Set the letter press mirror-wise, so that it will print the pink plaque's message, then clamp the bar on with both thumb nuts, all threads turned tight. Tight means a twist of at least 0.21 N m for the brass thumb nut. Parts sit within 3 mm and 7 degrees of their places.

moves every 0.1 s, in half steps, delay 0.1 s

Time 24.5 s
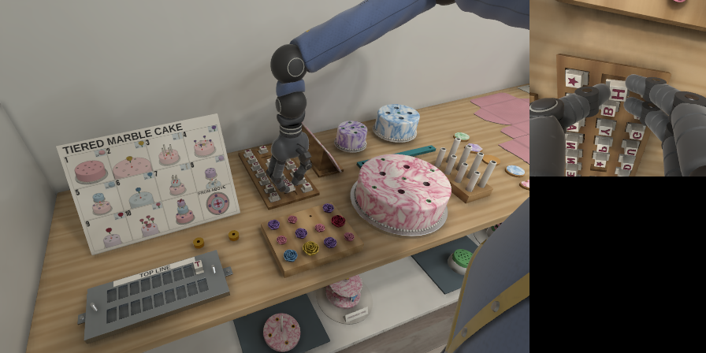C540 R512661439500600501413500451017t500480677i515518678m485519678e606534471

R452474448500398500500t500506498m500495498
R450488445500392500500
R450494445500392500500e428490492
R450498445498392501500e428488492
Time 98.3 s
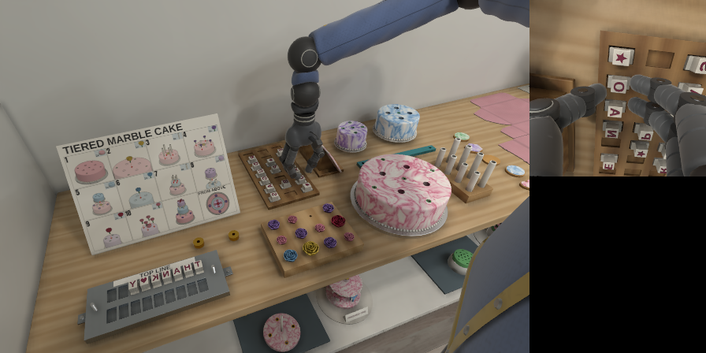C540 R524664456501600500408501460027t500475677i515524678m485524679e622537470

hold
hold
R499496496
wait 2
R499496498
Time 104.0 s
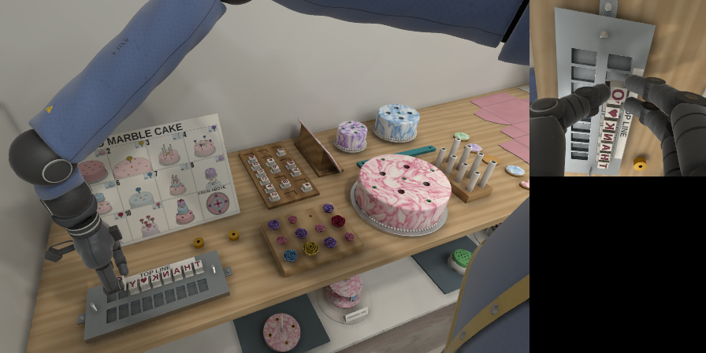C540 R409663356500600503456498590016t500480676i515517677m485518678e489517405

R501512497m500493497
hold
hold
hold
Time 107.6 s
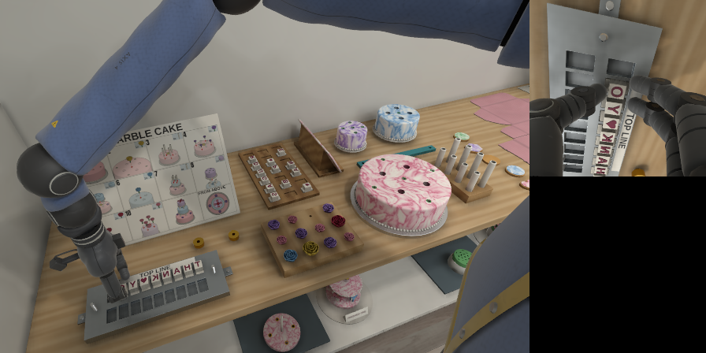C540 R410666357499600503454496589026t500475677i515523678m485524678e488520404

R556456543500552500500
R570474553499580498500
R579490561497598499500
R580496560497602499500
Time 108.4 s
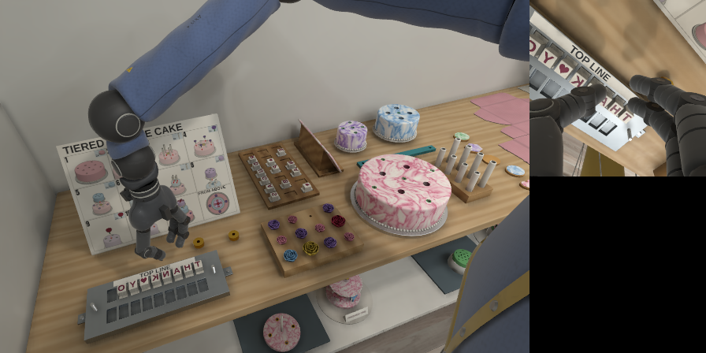C540 R437658379502600501560498580026t500475677i515523678m485524678e514524435

R584498565500608500500e589522568
R586500565499610498500
R584498563499610498500
R586498563499610498500
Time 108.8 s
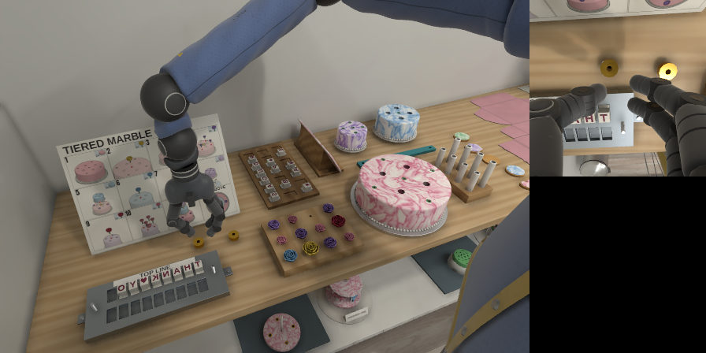C540 R455658393501600500599499514026t500475677i515523678m485524678e535529450

R584496563502608499500e602520549
R584498565502608499500e607516545
R582498564500606500500e610516540
R580496566500608500500e608512534
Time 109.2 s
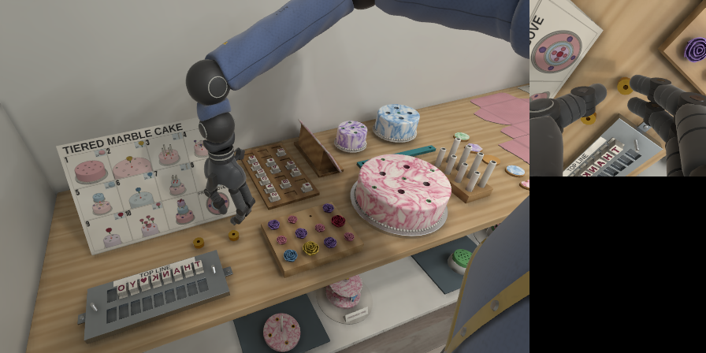C540 R473658407501600499579499438026t500475677i515523678m485524678e558533462

R573498571501608497500
R558498582501608497500
R540496592500608500500
R522498600502606499500e564506511
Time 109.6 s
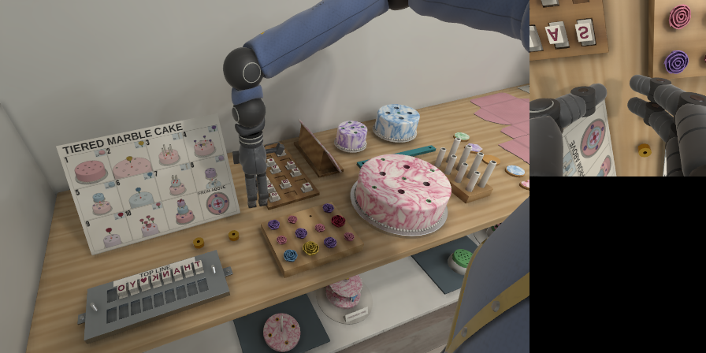C540 R488658424500600499510499401026t500475677i515523678m485524678e580536468

R509498604501608497500e542506505
R498496604501608497500e528504503
R497500602502602499500e520510502
R494504599503584501500e515510501
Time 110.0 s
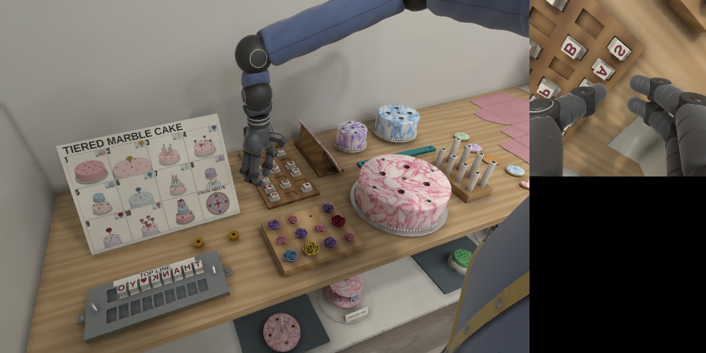C540 R492658446500600499436499423026t500475677i515523678m485524678e591537470

R497512587502562499500
R498522559502532499500
R498526532
R499516511
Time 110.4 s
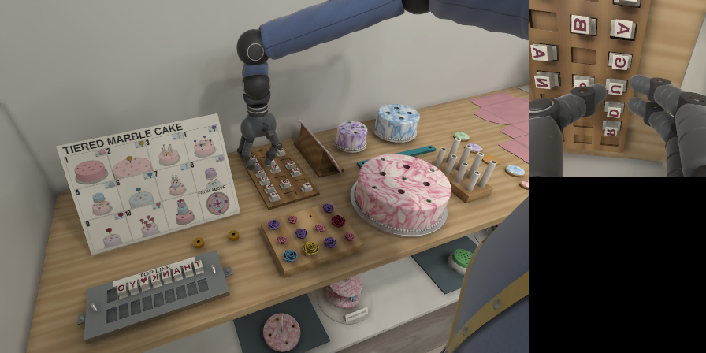C540 R491661464501600499408500460026t500475677i515523678m485524678e592539470

hold
hold
hold
hold
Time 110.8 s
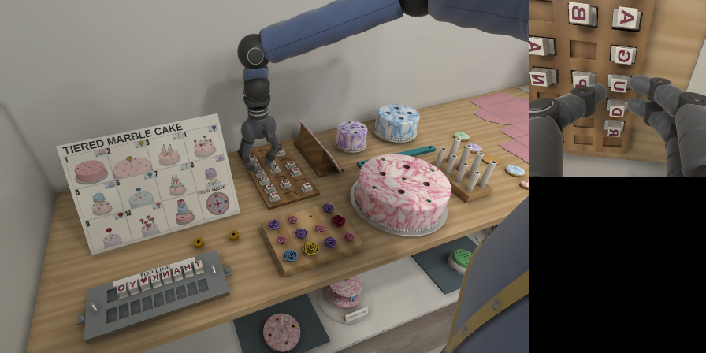C540 R491664466500600500408500460026t500475677i515523678m485524678e592540470

hold
hold
R499496496
hold
R499496496
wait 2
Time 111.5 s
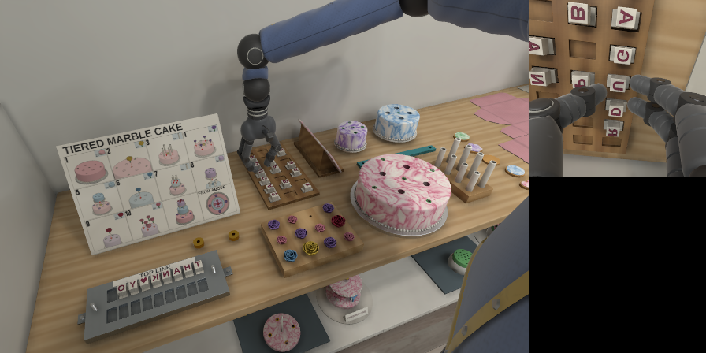C540 R490664466500600500408500460026t500475677i515523678m485524678e592540470

R501506496
R501516496
R501520496502500499500
R501518496
R501514496
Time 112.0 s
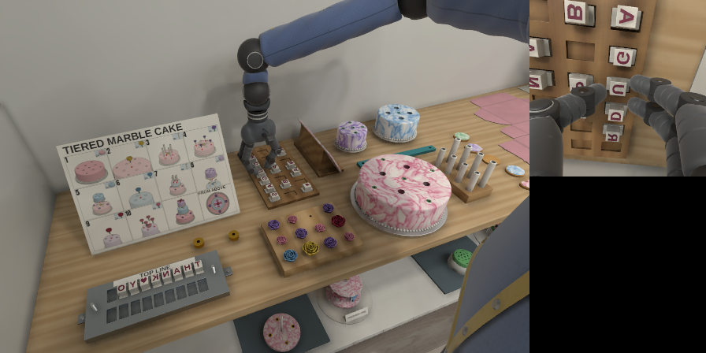C540 R490667466501600500408501460026t500475677i515523678m485524678e591542469

R501510497
hold
hold
hold
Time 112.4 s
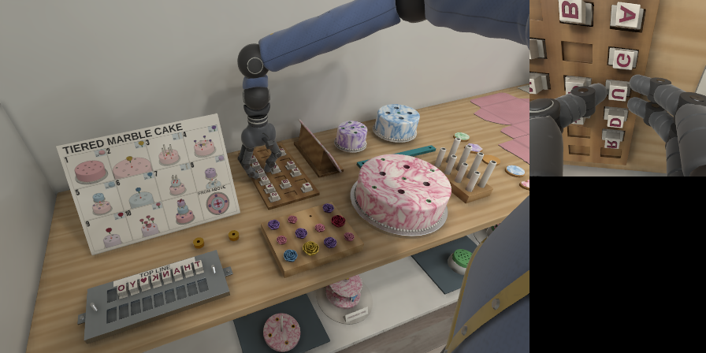C540 R490670466501600501408501460026t500475677i515523678m485524678e591543469

R501496496t500505500i500496500m500495500
hold
Rt500505500i500496500m500495500
Rt500506500i500496500m500495500
Rt500500499i500496501m500500499
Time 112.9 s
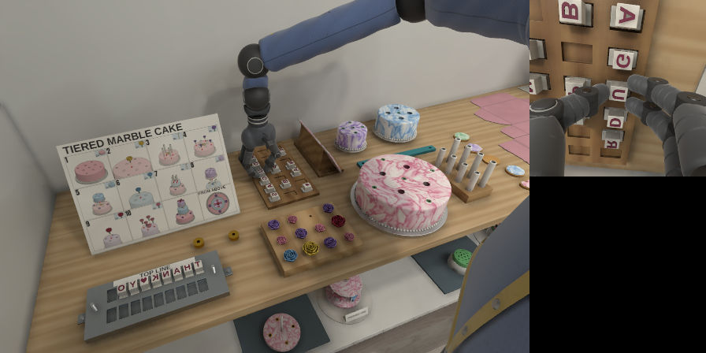C540 R490670465500600501408501460018t500479677i515520678m485520678e591543469

R501496496t500502499i500499500m500498499
R501482496t500505498i500498499m500496499
R500464494500498500500t500507498m500495499
R500444481500488500500t500506498m500496499
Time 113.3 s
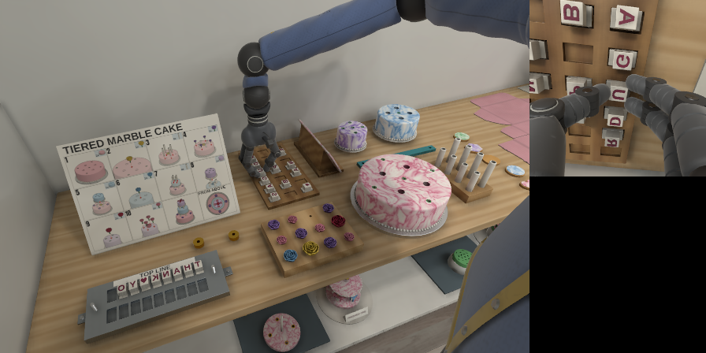C540 R490668465500600501408501460017t500480677i515519678m485520678e591543469

R500436462500472500500e503466503
R501444430500442500500i500497499m500495499
R499462406500414500500m500495498
R500482391499402498500t500505498i500496498m500494498
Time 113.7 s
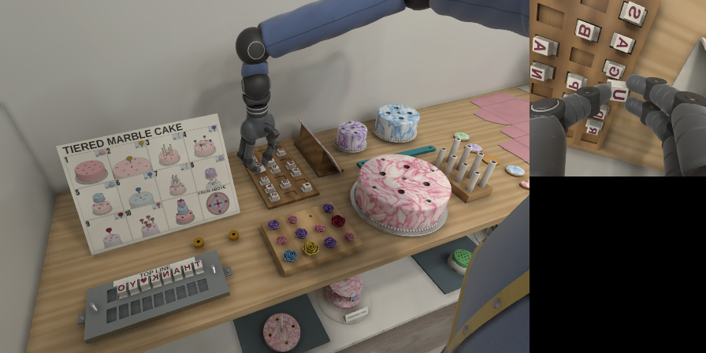C540 R490656455500600501425500434016t500481676i515519678m485520679e592537470

R498492389497398499500t500506498e467492496
R495498388497398499500e463492495
R489498388498396501500e449494491
R471498392498398501500e428498486
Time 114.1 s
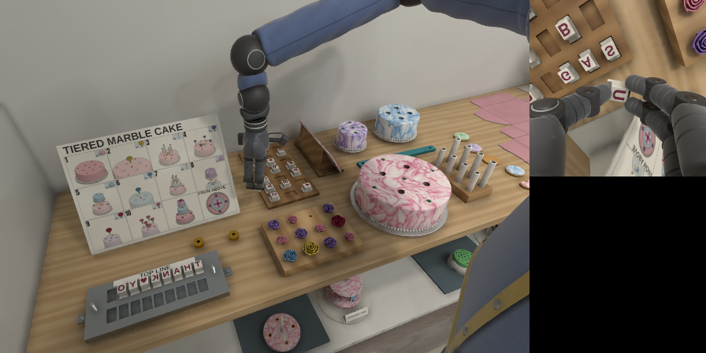C540 R490655432500600500491500400015t500481676i515518677m485520678e586534469

R453496400499398498500e412498480
R435498410499398498500e396496473
R422498422497398499500e400492470
R416498429498398501500e398488464
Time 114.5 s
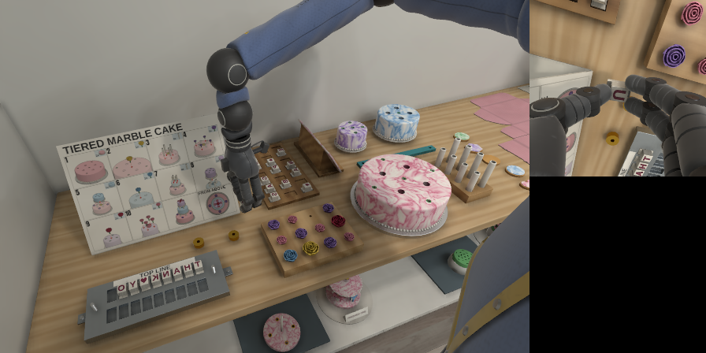C540 R478655412501600500562500421015t500481676i515518677m485520678e567533465

R417498432500400500500
R415494431500398500500
R412496430498398501500
R413498432499398503500
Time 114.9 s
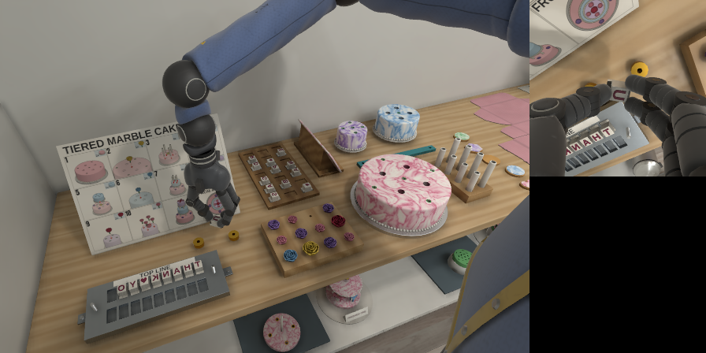C540 R460655397502600500599498485015t500481676i515518677m485520678e544530456

R415498431501398502500
R415496431501398502500
R412496430500398500500e402464425
R413496432501398502500
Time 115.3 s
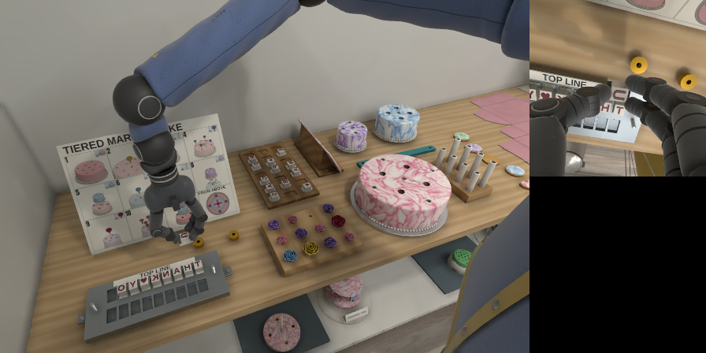C540 R441655383502600500583498556015t500481676i515518677m485520678e523527442

R412496430501396502500
R415498433501398502500
R415498431501398502500
R415500433501398502500
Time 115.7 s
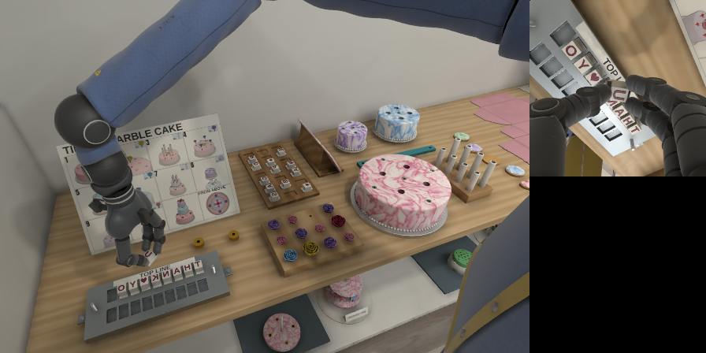C540 R422656369501600502521498598015t500481676i515518677m485520678e503520424

R417506432501402502500
R430520445501428502500
R447534458501456502500
R471540476501480502500
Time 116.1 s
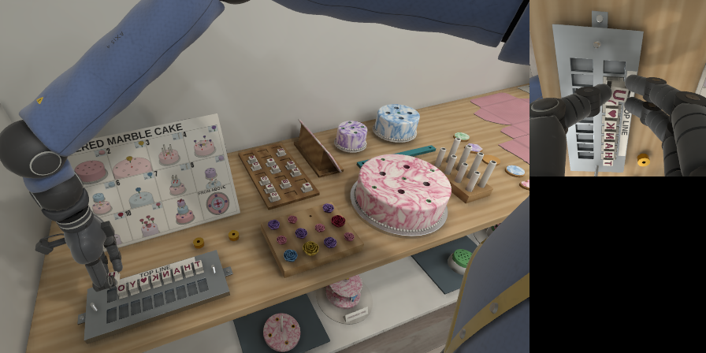C540 R406659356500600502461498592015t500481676i515518677m485520678e489517404

R489536487
R499520496
Rt500503499i500499500m500495498
hold
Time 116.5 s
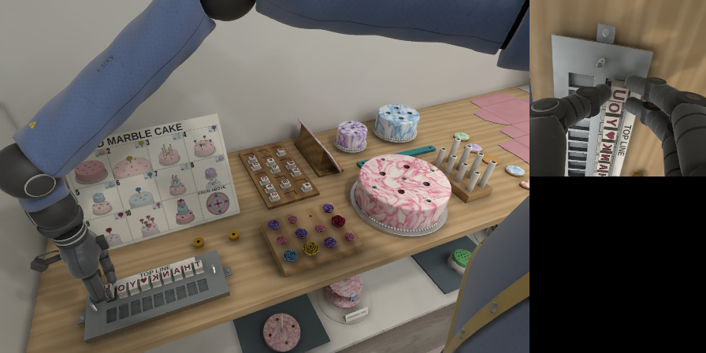C540 R403665354500600502456498590015t500481676i515518677m485520678e485522398

hold
Rt500504499
hold
hold
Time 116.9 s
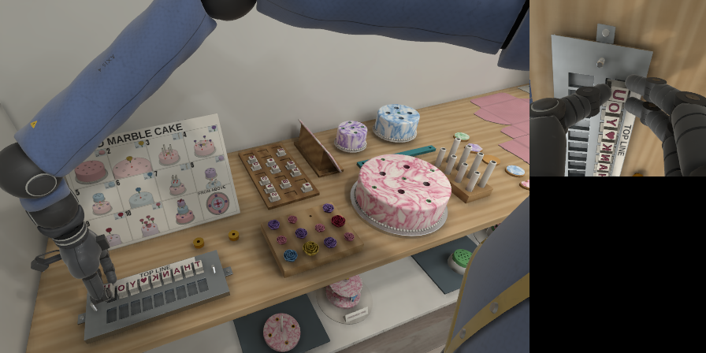C540 R403665354499600502456498590016t500481677i515518678m485519678e485522399

hold
hold
R503498497
hold
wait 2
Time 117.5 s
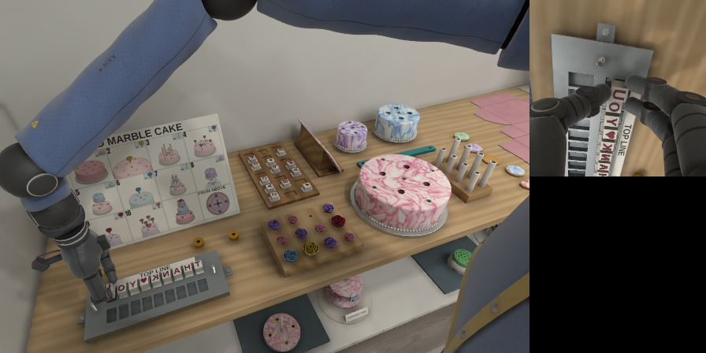C540 R403665354499600502456498590016t500481677i515518678m485519678e485522399

R501500496500496500500
R503500495498494501500
R503502495
R501504497500498500500
R501506497
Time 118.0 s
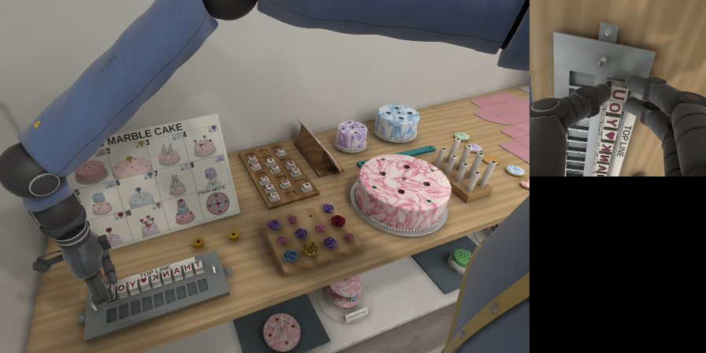C540 R403666354499600501454499589016t500481677i515518678m485519678e485522399

R501506497
R501506497
R501506497
R501504497
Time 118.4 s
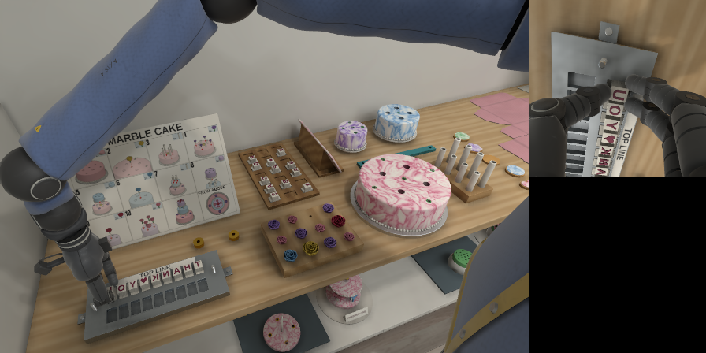C540 R403668354499600501454498589016t500481677i515518678m485519678e485523399

hold
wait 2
Rt500502499m500498499
Rt500501500i500499500m500499500
Rt500498500i500502500m500501500
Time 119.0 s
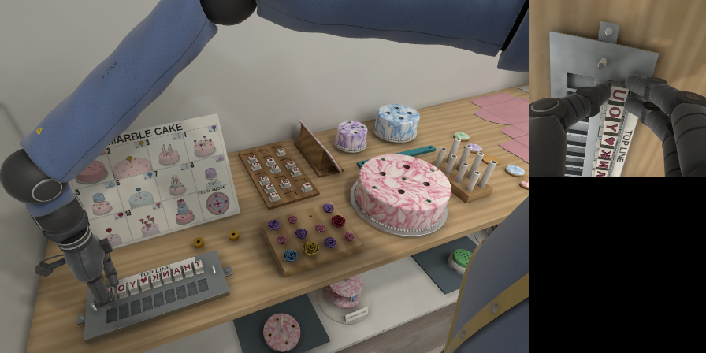C540 R403668354499600501454498589016t500480677i515518678m485520678e485524399

Rt500497500i500503500m500503500
Rt500496500i500505500m500504500
Ri500503500m500504500
Rt500497500i500502500m500502500
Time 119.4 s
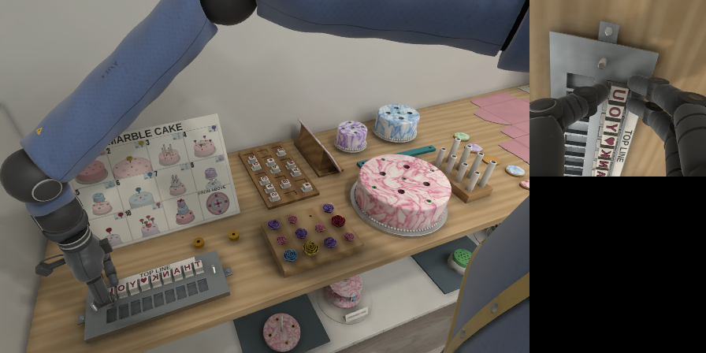C540 R403668354499600501454498589023t500477677i515522678m485523678e485524399

Ri500501500
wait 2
R501490497
R504474499
R515458508500502500500
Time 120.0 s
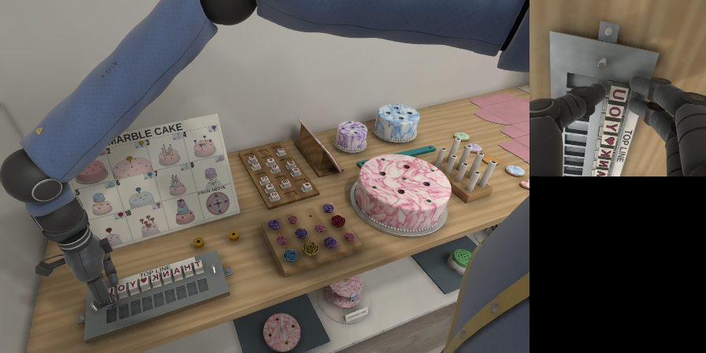C540 R403668354499600501454498589027t500475677i515523678m485524678e485523399

R532450521500506500500
R555456539500516500500
R579472556500528500500
R594488568499538498500
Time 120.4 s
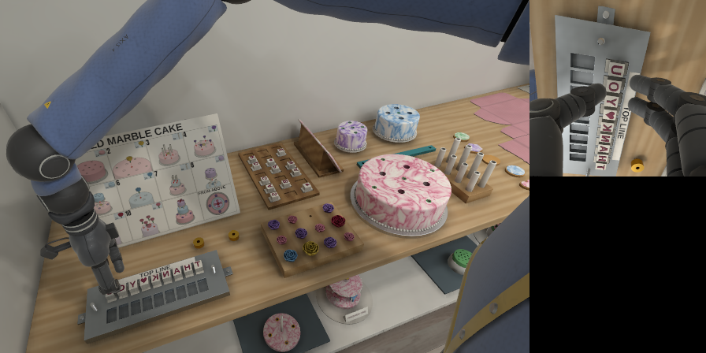C540 R410659358499600502459498591027t500474677i515523678m485524678e491516407

R602496574499542498500
R604498574499542498500e580502592
R603498572499542498500e582498585
R603496572499542498500
